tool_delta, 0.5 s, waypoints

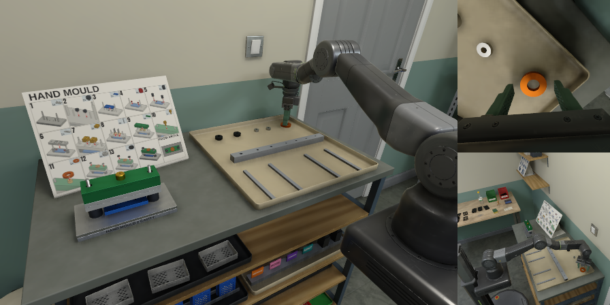R 275 467 1175, 0 100 0, 30 0 95, 68. Base. Camera 499, 1 48 88, 100 -3 0

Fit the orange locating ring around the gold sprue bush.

R500500515 B500500500
